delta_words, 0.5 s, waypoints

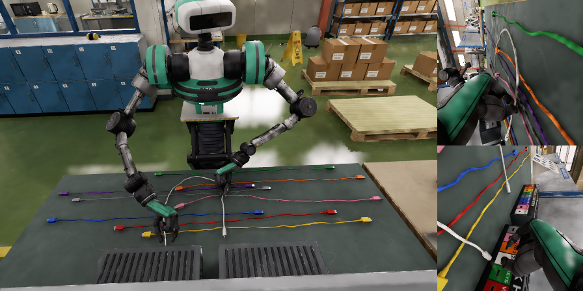R -201 732 472, 2 72 -70, 100 0 2, 12, tips 15 28 124, 15 66 126, 6 44 74, -10 41 66, -21 39 59. L -8 779 718, -6 71 -71, 100 0 -9, 0, tips 15 -40 126, 16 -54 126, 6 -45 64, -10 -42 57, -22 -42 52. Base. Camera 795, -2 59 81, 100 3 0

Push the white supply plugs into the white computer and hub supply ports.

R right 0 open 1t500499500i500501500m500500500r500500500l500500500 L right 0 open 11t500511498i499489499m500501510r500502507l500502505 B500500500
